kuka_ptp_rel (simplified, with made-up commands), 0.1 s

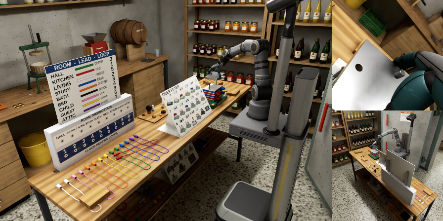R joints 50 12 18 103 18 31 -38, 485 -229 216, 0 -6 -100, 99 -16 1, 81, tips 13 -13 102, 19 95 100, 4 97 102. Torso joints 593. Base. Camera -319 1436 823, 55 -71 -44, -80 -60 -4

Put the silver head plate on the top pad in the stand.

PTP_REL {A1 -0.13, A2 0.16, A3 -0.01, A4 -0.03, A5 -0.16, A6 -0.16, A7 0.18}
